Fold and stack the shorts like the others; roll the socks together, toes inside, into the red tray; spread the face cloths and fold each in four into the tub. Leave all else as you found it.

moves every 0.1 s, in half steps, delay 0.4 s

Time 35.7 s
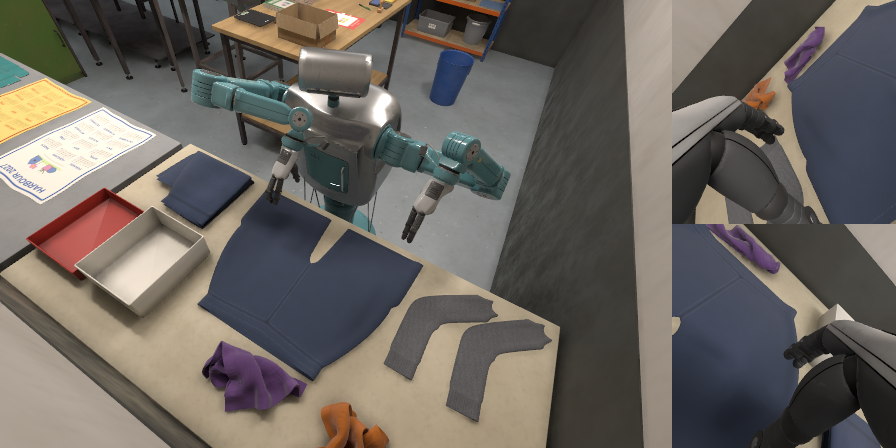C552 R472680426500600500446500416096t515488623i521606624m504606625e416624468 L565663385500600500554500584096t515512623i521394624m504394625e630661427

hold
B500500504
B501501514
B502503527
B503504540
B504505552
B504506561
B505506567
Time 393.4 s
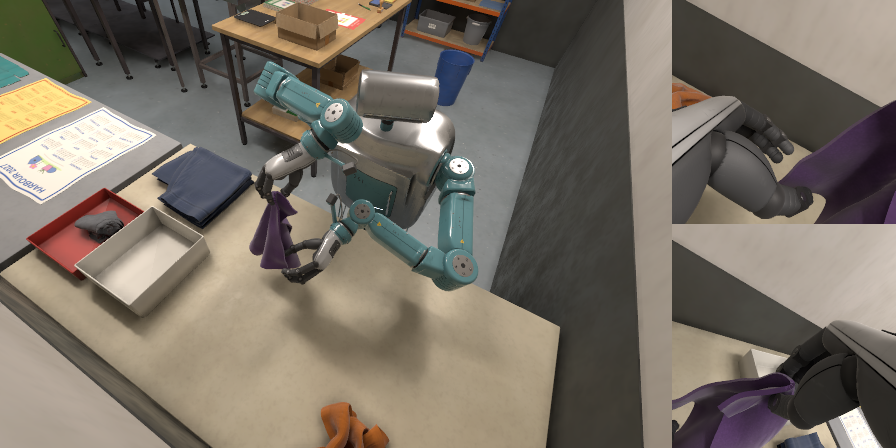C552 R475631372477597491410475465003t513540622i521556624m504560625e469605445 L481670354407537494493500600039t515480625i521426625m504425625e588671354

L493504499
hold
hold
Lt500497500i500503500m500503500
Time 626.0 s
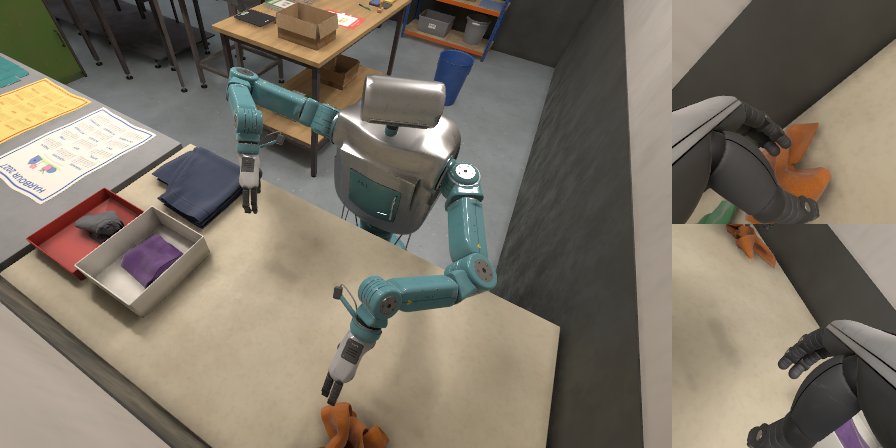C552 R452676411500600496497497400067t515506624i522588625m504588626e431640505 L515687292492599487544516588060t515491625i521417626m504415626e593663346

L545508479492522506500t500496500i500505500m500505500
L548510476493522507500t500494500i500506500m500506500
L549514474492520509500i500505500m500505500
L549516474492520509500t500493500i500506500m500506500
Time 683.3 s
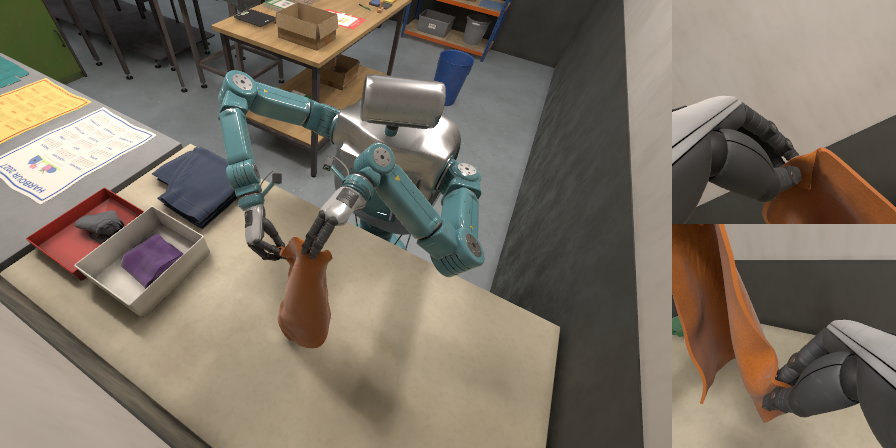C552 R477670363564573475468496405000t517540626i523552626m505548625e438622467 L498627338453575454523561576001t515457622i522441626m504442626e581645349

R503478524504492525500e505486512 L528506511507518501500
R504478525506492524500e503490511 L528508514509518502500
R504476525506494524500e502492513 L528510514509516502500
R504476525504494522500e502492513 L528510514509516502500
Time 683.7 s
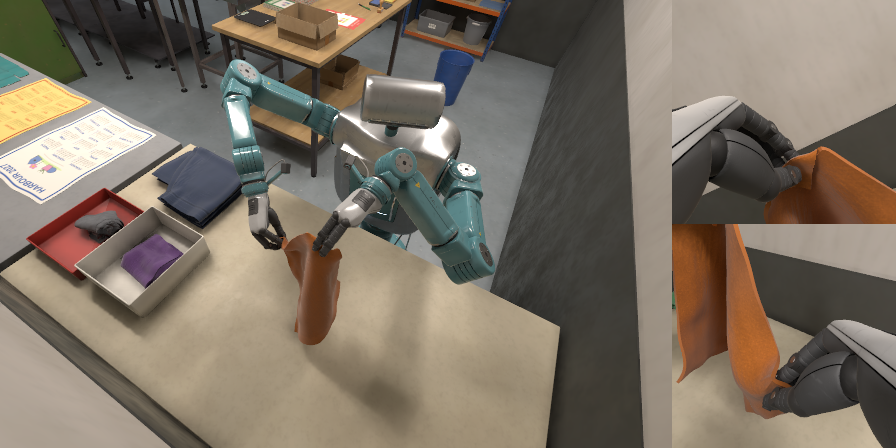C552 R477667367552583481474495404000t517540626i523552626m505548625e439618469 L503628340448577463530557576001t515457623i522441626m504442626e586648347

R504476525501498517500e498496517 L528510514509518502500
R503478527498502511500e493504523 L526512513507516501500
R503478527495506506500e490508526 L524514516507512498500
R503478527493506505500e490508526 L524514518507510498500
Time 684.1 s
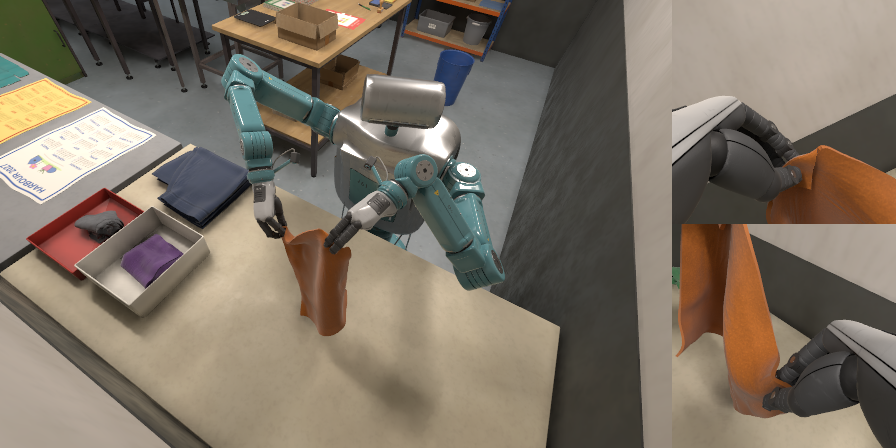C552 R477662373538592486479494402000t517540626i523552626m505548625e440616472 L508630343443578474539553575001t516458623i522441626m504442626e594652346

R504476525493506505500e490510523 L524512518505506497500
R504478525493508505500e490512523 L524514518505504497500
R504480525493508505500e490514520 L522516517505504497500
R506478524493506505500e493510517 L522516517505506497500
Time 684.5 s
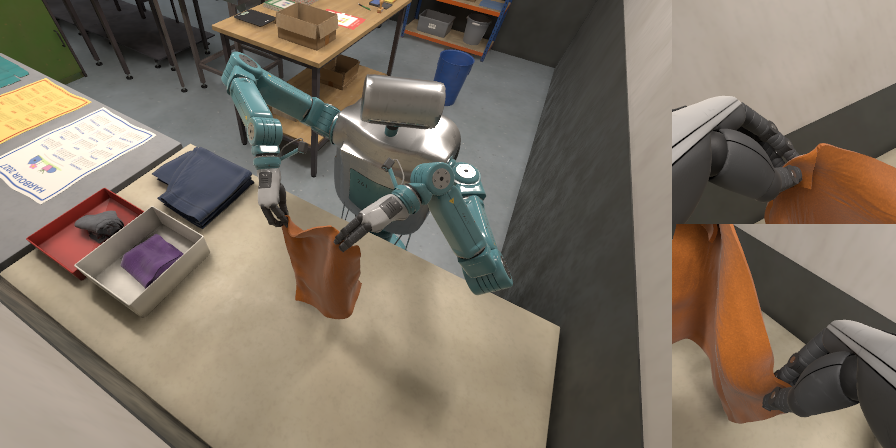C552 R477658378530594483478490403000t517540626i523552626m505548625e439616476 L514632347440579485547550573001t516458623i522441626m504442626e600656345

R507478522493506505500e491512516 L522516520
R507480522493506505500e492512512 L521516519504504496500
R506482521495508503500e495508512 L518518519504504496500
R507480519493508505500e498502511 L517516517504504496500
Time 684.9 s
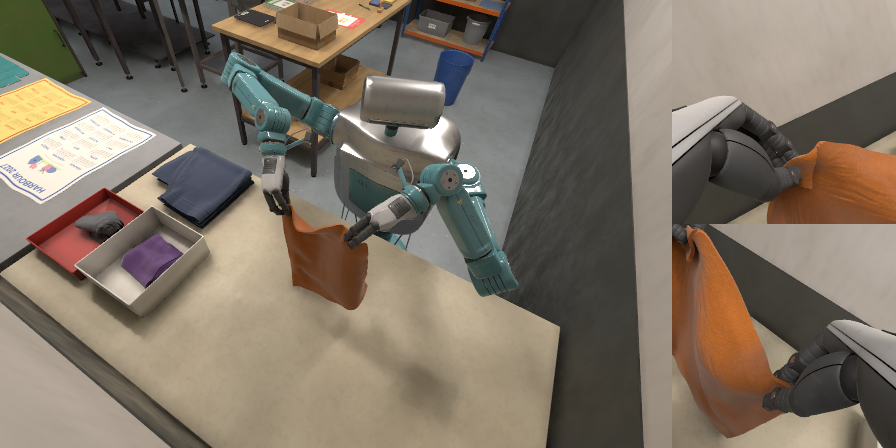C552 R478653383525594477473484405000t517540626i523552626m505548625e437618482 L519636351441580490550546573001t516458623i522441626m504442625e605658345

R510480519493506505500e499502510 L517518517505506497500
R507482519493506505500e498502511 L517514517505506497500
R507484517493506505500e498502509 L515516516504504496500
R508484515493506505500e502498504 L514514518504504496500
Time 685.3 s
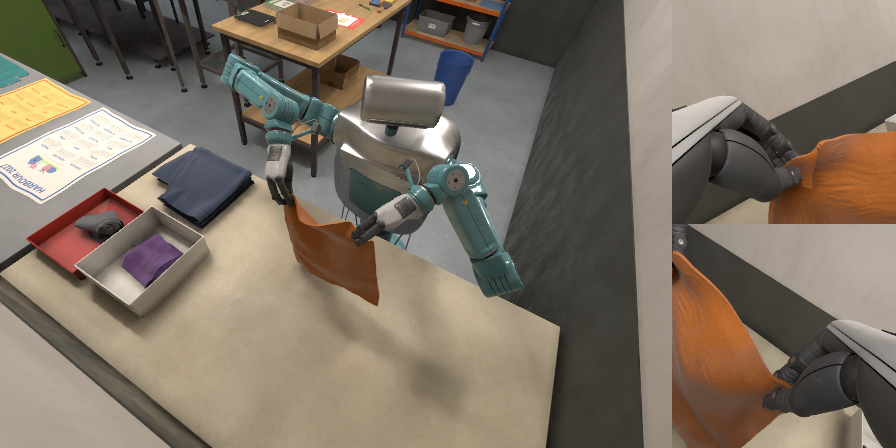C552 R479649388521593471469478408000t517540626i523552626m505548625e436620484 L523639355443582494554543573001t516458623i522441625m504443625e609660345

R508484515493508505500e501498501 L512514516505504497500
R506486514493508505500e501498501 L511514515505504497500
R508488512493506505500e501498499 L509512514504504496500
R506488511495506503500e501498499 L508510512504504496500
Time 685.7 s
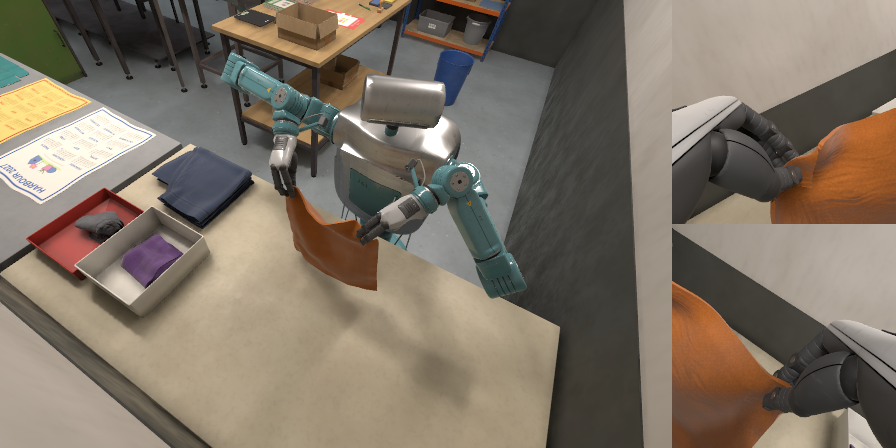C552 R481644392516592464465471411000t517540626i523552626m505548625e435621487 L527643360445584499558539572001t516458623i522442625m504443625e612662346

Re501498499 L505506507
R501498501499502501500
hold
hold
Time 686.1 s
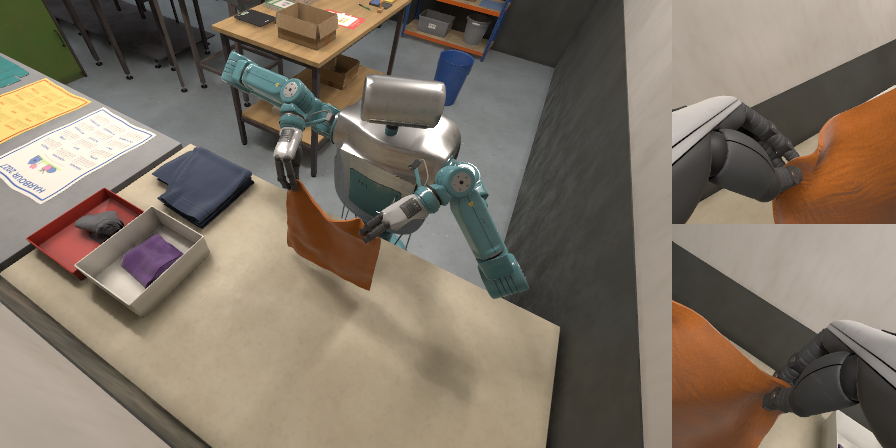C552 R482642394511591460462466414000t517540626i523552626m505548625e435620487 L529645362447585503560535572001t516458623i522442625m504443625e613662346

hold
hold
hold
hold
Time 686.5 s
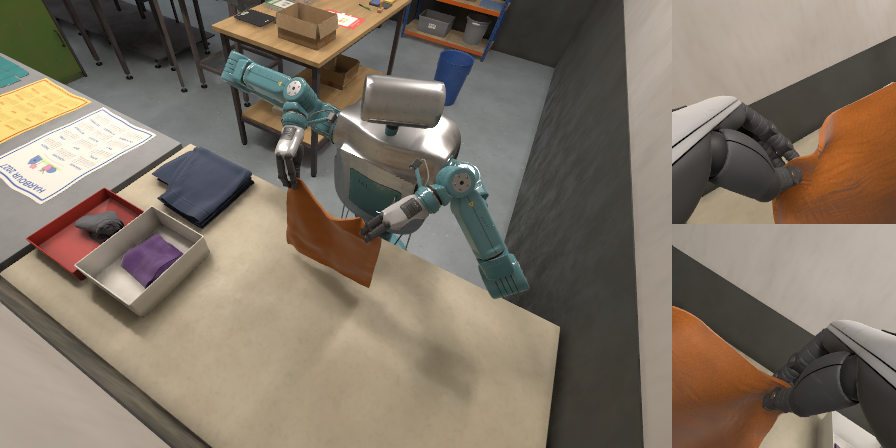C552 R482641395510590458461465415000t517540626i523552626m505548625e436620487 L529646363448585504561534572001t516458623i522442625m504443625e614663346

hold
hold
hold
hold
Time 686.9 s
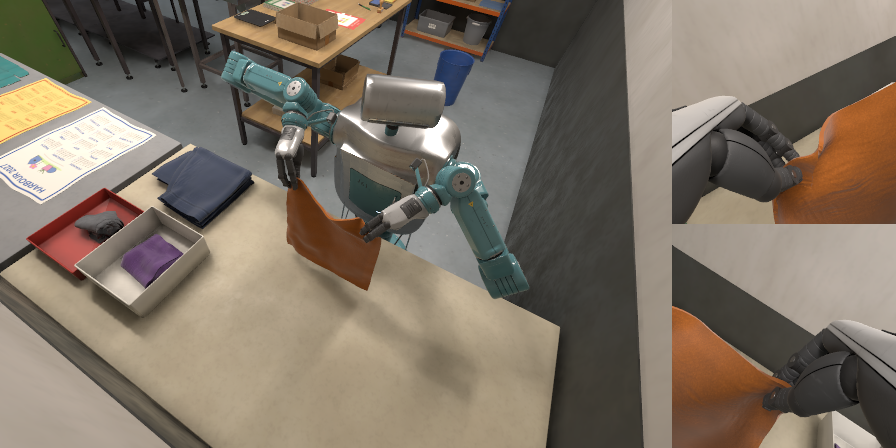C552 R482641395510590459461465415000t517540626i523552626m505548625e436620487 L529646363448585504561534572001t516458623i522442625m504443625e614663346

hold
hold
hold
hold
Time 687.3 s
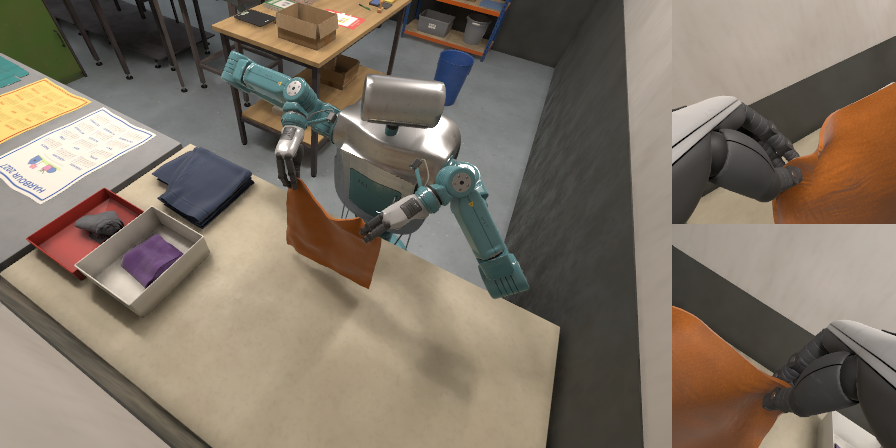C552 R482641395510590459461465415000t517540626i523552626m505548625e436620487 L529646363448585504561534572001t516458623i522442625m504443625e614663346

hold
hold
hold
hold
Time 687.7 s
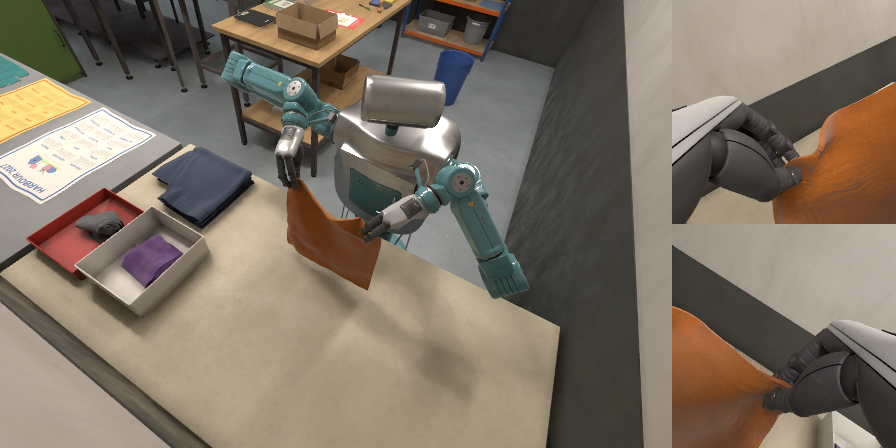C552 R482641395510590459461465415000t517540626i523552626m505548625e436620487 L529646363448585504561534572001t516458623i522442625m504443625e614663346

hold
hold
R503502503 L501502501
R503506505503500500500 L504506504501502499500
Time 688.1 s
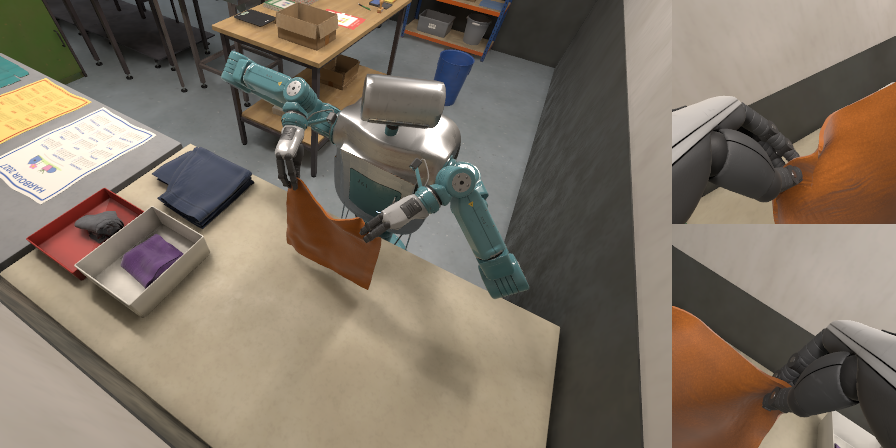C552 R482641395510590459461465415000t517540626i523552626m505548625e436620487 L529646363448585504561534572001t516458623i522442625m504443625e614663346

R506512511505500497500 L508512509504502498500
R509518514508500497500 L511518515507500495500
R509524514512500495500 L509526516509500492500
R508530509515500495500 L508530512511500491500
R500532497 L500532500507500493500
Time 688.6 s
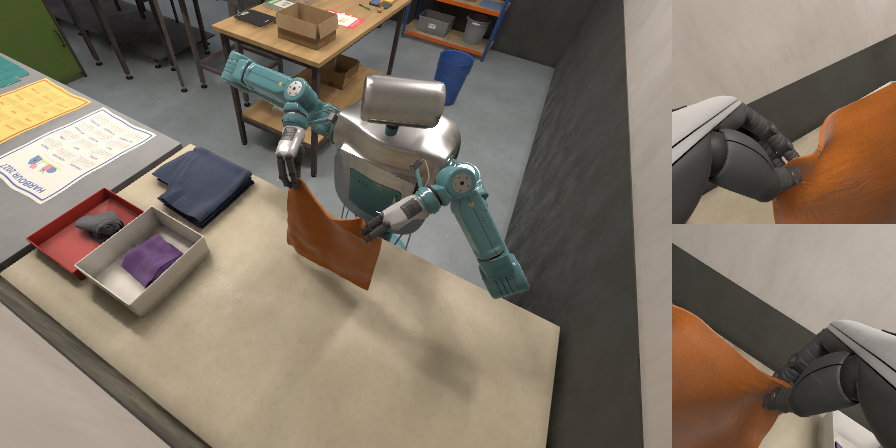C552 R483642395510591460461466414000t517540626i523552626m505548625e436620487 L530647364448585505562533571001t516458623i522442625m504443625e614663346

R492530485504500498500 L491528486
R486524477 L484524475501500499500
R481518473 L483518471500498500500
R481514470500502500500 L481514470500496500500
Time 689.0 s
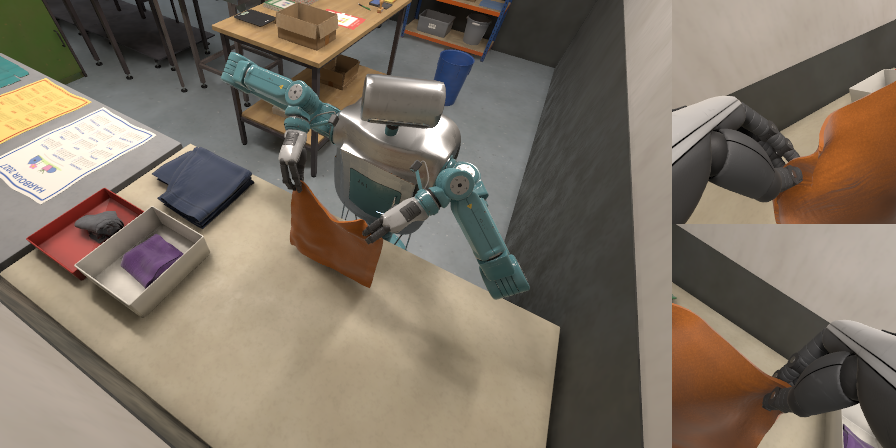C552 R484648398513594468460475412000t517540626i523552626m505548625e435621485 L532653366453588510563525573001t516458623i522442625m504443625e616665347

R480512469 L480512469500496500500
R480512469 L480514469
R480516469500502500500 L480516471500498500500
R481518470501502499500e500504484 L481516473501496499500
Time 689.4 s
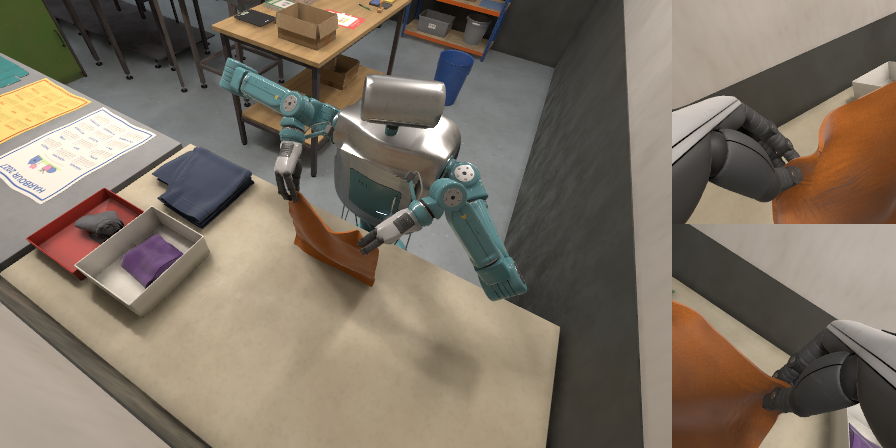C552 R482652393514594469459476412000t517540626i523552626m505548625e434623483 L529657361453588510563525574001t516458623i522442625m504443625e616668347

R481520473505502497500 L481518473504496496500
R481520473505502497500 L483520474505496494500
R483524474505502497500 L484522475504496496500
R484526475505502497500 L486524477504496496500
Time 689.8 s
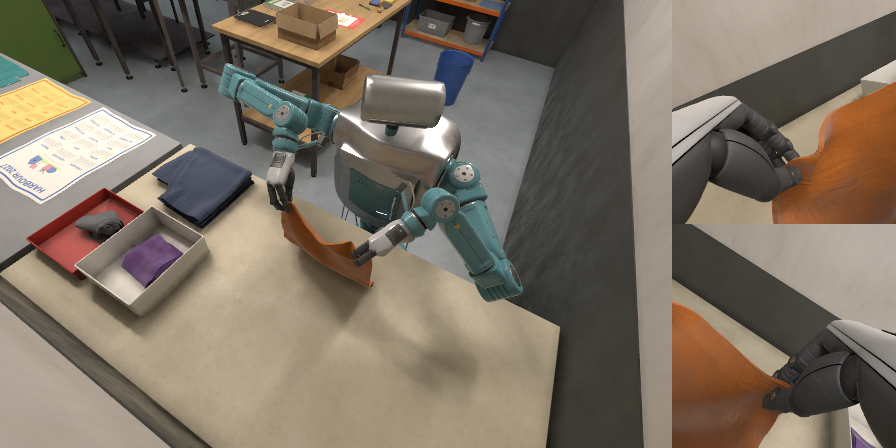C552 R477655386514594469458477412000t517540626i523552626m505548625e434625479 L524660355454588510561524575001t516458623i522442625m504443625e615671347

R484526475505502497500 L486524480505496497500
R484528475505502497500 L486524480503496497500
R484528475504502498500 L487526478503496497500
R484528475504502498500 L487526478503496497500
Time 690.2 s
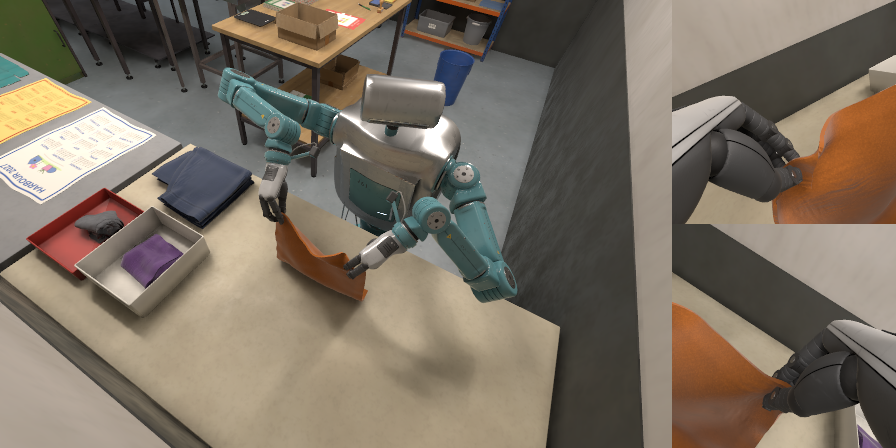C552 R473661380516595473456483412000t517540626i523552626m505548625e434627475 L521666349457589512560518578001t516458623i522442625m504443625e612673347

R486526477504502498500 L486524480503498497500
R486528477504500498500 L486524480503498497500
R485528478504500498500e502508483 L486524480504496496500
R483528477504502498500e502508483 L486526480
